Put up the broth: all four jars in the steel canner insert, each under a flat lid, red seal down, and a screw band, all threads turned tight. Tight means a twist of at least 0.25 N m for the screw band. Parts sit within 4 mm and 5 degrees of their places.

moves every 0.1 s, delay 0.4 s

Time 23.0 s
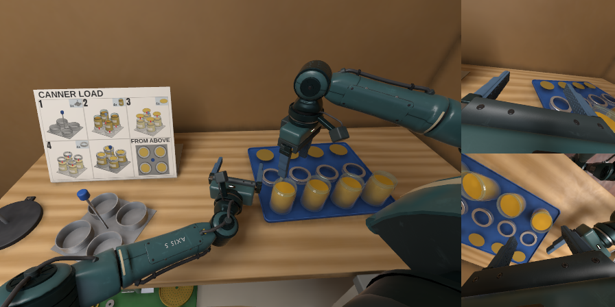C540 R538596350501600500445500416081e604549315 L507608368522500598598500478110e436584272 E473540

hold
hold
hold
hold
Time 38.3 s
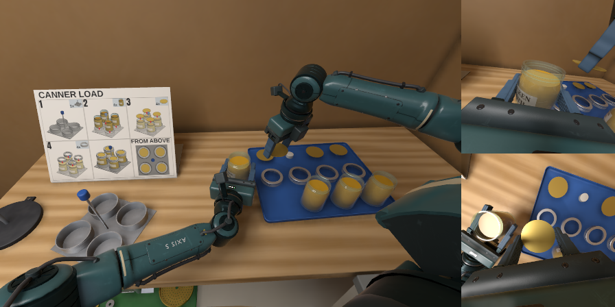C540 R525593365483597518572500569064e599547320 L507608368522500598598500478067e437585272 E473540

R491510495500497501500
hold
hold
hold
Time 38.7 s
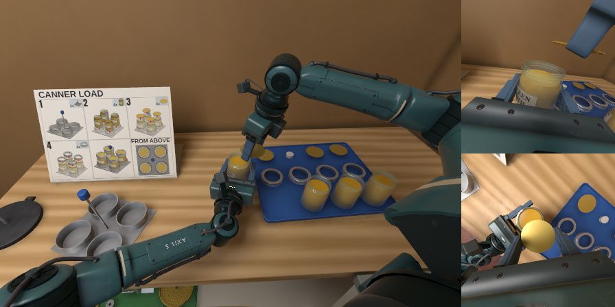C540 R510590358479597514552499585064e592548326 L507608368522500598598500478067e437585272 E473540

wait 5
R494503503499501500500
R489506506
R489508507
R492508505
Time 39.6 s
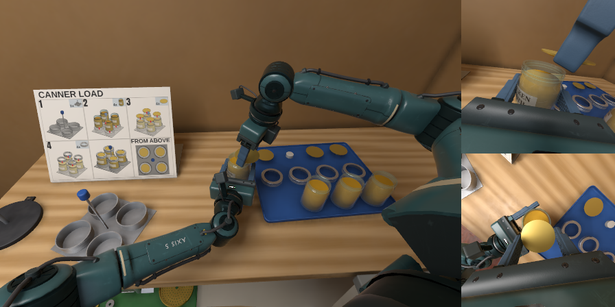C540 R509592357478597513551500586064e592548326 L507608368522500598598500478067e437585272 E473540

R496507503
R498506501
hold
hold
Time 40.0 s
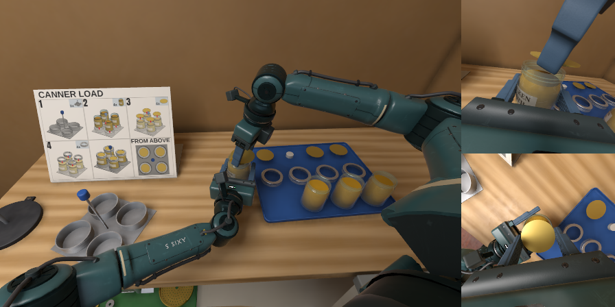C540 R505595360479597512552501586064e587550328 L507608368522500598598500478067e437585272 E473540

hold
R500500500500500500513
hold
hold
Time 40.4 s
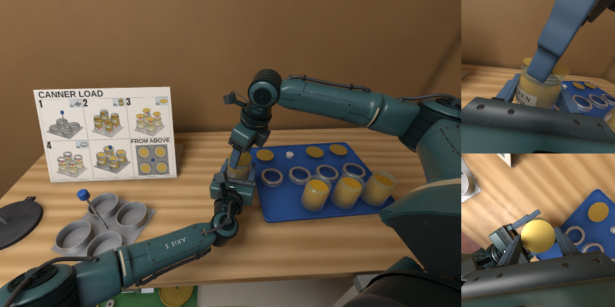C540 R504597360479597513552500586064e587551328 L507608368522500598598500478067e437585272 E473540

hold
hold
hold
R502485499500501500510
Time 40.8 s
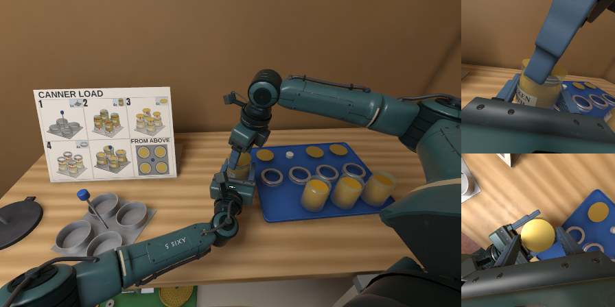C540 R504597360479597513552500586077e587551328 L507608368522500598598500478067e437585272 E473540

R507471500500502499500
R521473509499505498500
R535486519498509496500
R544497526496512495500
R544504526496514494500
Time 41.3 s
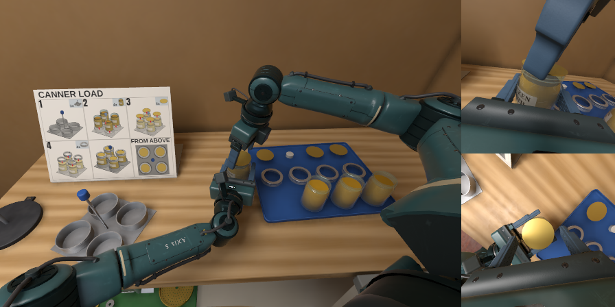C540 R505591360479597513553500585087e587549328 L507608368522500598598500478067e437585272 E473540

R539516522495515494500
R533529518495515495500
R525540512495515495500
R516546507495515495500e496508502
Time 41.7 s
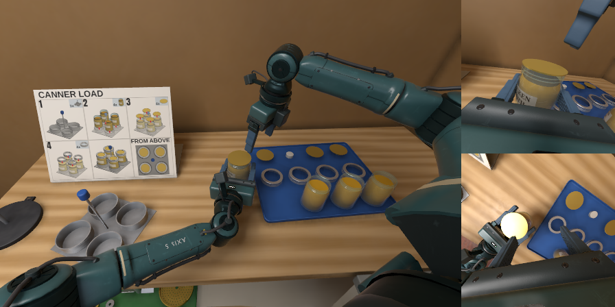C540 R521588370487599511566500575087e592547325 L507608368522500598598500478067e436585272 E473540

R507548502495513496500
R503546500496511497500
R501539499498507498500
R501528499499504498500
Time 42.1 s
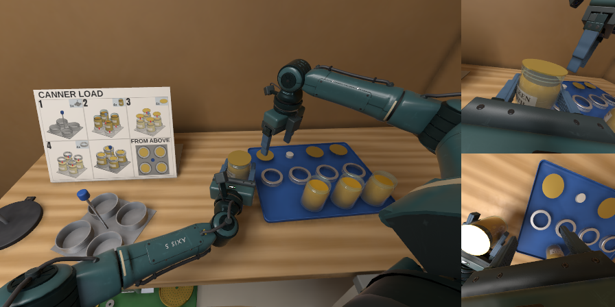C540 R532603376496600504581500559087e592550325 L507608368522500598598500478067e436585272 E473540

R500515499
hold
hold
hold
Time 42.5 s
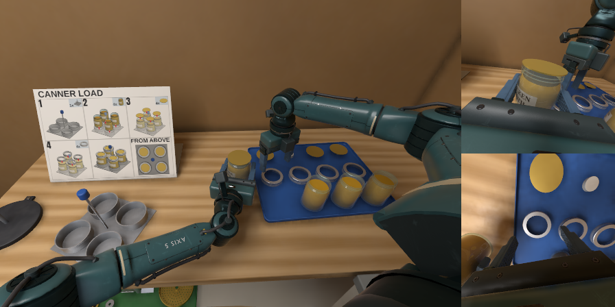C540 R533620376500600500587500549087e589555326 L507608368522500598598500478067e436584272 E473540

hold
hold
R500499501
hold
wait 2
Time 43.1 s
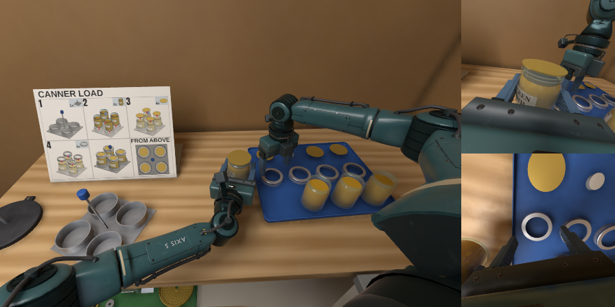C540 R533621376500600500587500548087e589555326 L507608368522500598598500478067e436584272 E473540

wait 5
R499511499
R499522499500500501500
R499525499
R499520499
R499514499
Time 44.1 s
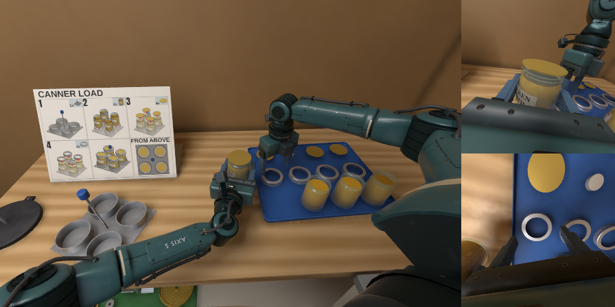C540 R533621377500600500587500548087e588556326 L507608368522500598598500478067e436584272 E473540

R499510499
R500505500
R500502500
hold
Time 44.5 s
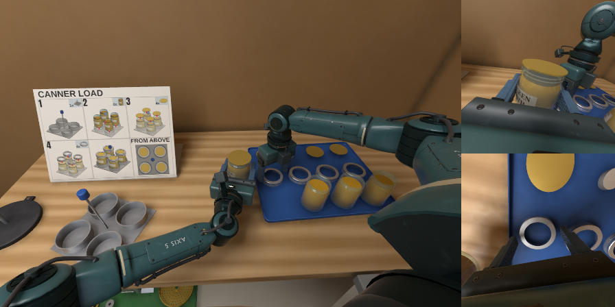C540 R532631376499600500587501548087e587559326 L507608368522500598598500478067e436584272 E473540

hold
R500500500500500500460
R500500500500500500460
R500500500500500500460
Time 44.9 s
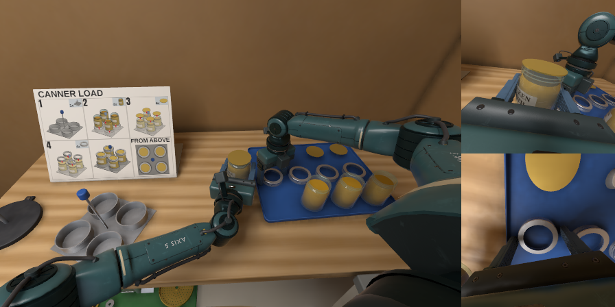C540 R532633376499600500588501548087e587560326 L507608368522500598598500478067e436584272 E473540

R500500500500500500460
R500500500500500500490
R500500500500500500490
R500500500500500500490
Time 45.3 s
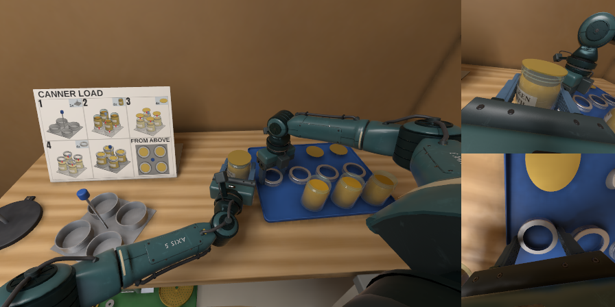C540 R532633376499600500588501548072e587560326 L507608368522500598598500478067e436584272 E473540

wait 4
R500483500
R499466500501498499500
R499452500500494499500
R498448499499490500500
R495447497499488500500e502482502
R490449494500487500500e501482502
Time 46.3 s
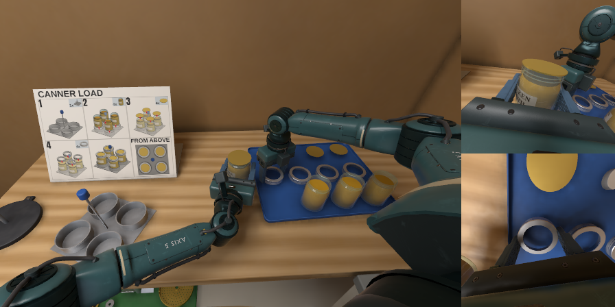C540 R532626376500600501587500549072e588557326 L507608368522500598598500478067e436584272 E473540

R481453488500485500500e495486505
R474457483499485500500e489489508
R468462480499485500500e485489510
R464468478499486500500
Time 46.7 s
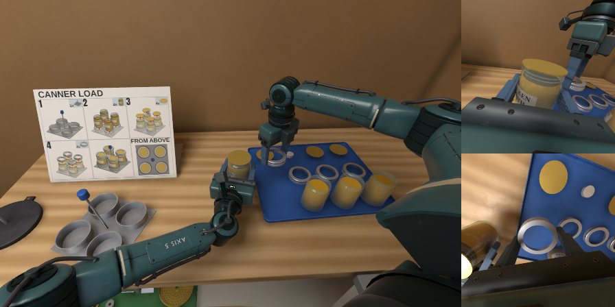C540 R530604375500600501578499563072e589550327 L507608368522500598598500478067e436585272 E473540

R461479475500487500500
R462490475500489501500
R474507482499493500500
R487518491499496500500
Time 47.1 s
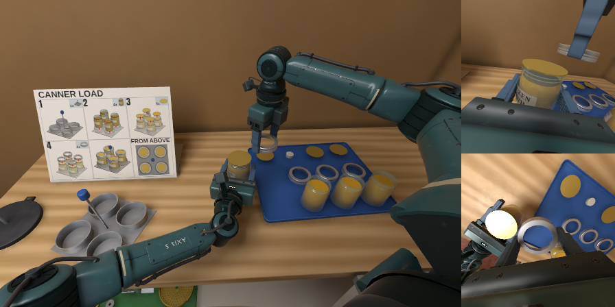C540 R518588366501600501562499579072e583545331 L507608368522500598598500478067e436585272 E473540

R496516497
hold
hold
hold
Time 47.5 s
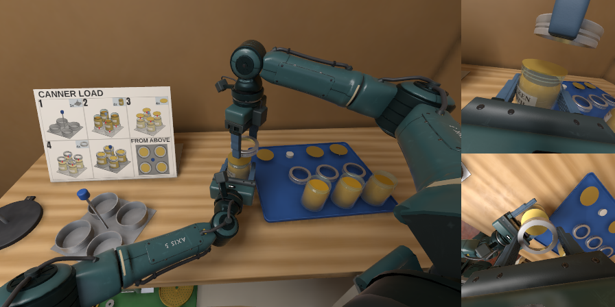C540 R507589359501600500552500585072e577547334 L507608368522500598598500478067e437584272 E473540

R500500500
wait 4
R498502502502500503500
R496504504504500506500
R497504504505500507500
R498504503505500507500
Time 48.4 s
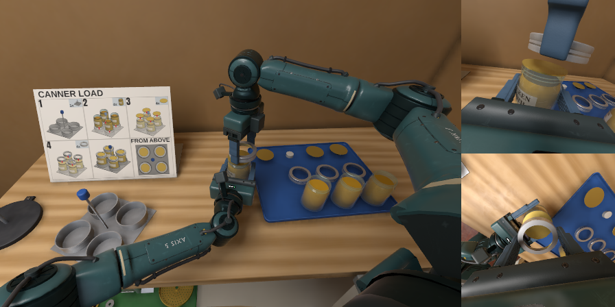C540 R506590359500600500552500586072e577548334 L507608368522500598598500478067e436584272 E473540

R499506501505500508500
R499507500505500508500
R499505501503500505500
R497503502500500501500
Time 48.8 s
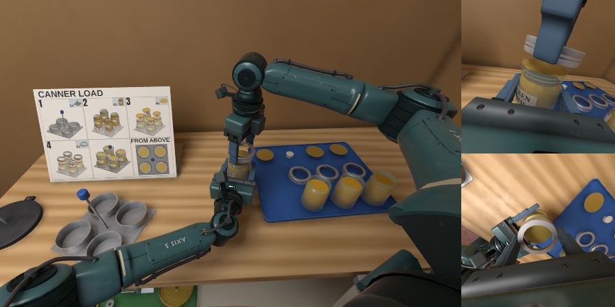C540 R505592360492600505552499586072e581549332 L507608368522500598598500478067e436584272 E473540

R497504501496500494500
R499507500493500489500
R500508499493500488500
R501507499495500491500
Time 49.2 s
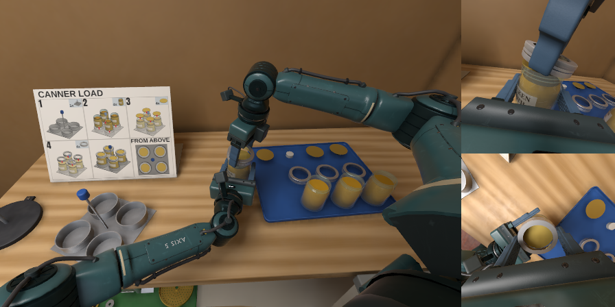C540 R504594360483598510552500586072e584550330 L507608368522500598598500478067e436584272 E473540

R501504499497500495500
hold
hold
R501501500501521499500
